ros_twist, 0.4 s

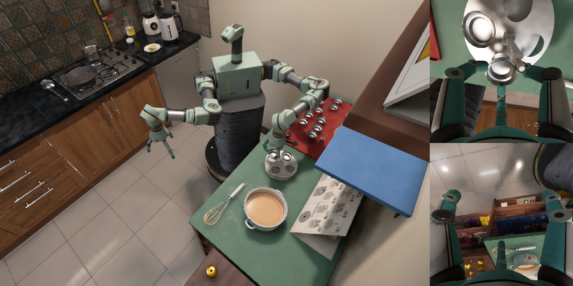R 427 -485 188, 0 0 -100, 0 100 0, 142, tips 0 -82 147, 71 41 147, -71 41 147. L 525 87 99, 0 0 -100, 99 -12 0, 53, tips 0 35 146, 30 -17 146, -30 -17 146. Base. Camera 1181 -296 1069, -63 6 -77, 18 98 -6

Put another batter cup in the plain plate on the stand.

right_twist: {linear: {x: 0.000, y: 0.000, z: 0.000}, angular: {x: 0.00, y: 0.00, z: 0.00}}
right_gripper: {position: 0.142}
right_thumb: {thumb_x: 0.000, thumb_y: 0.000, thumb_z: 0.000}
right_index: {index_x: 0.000, index_y: 0.000, index_z: 0.000}
right_middle: {middle_x: 0.000, middle_y: 0.000, middle_z: 0.000}
left_twist: {linear: {x: -0.002, y: 0.000, z: -0.052}, angular: {x: 0.00, y: 0.00, z: 0.00}}
left_gripper: {position: 0.038}
left_thumb: {thumb_x: 0.000, thumb_y: 0.000, thumb_z: 0.000}
left_index: {index_x: 0.000, index_y: 0.003, index_z: -0.002}
left_middle: {middle_x: 0.002, middle_y: 0.001, middle_z: -0.001}
cmd_vel: {linear: {x: 0.000, y: 0.000}, angular: {z: 0.000}}
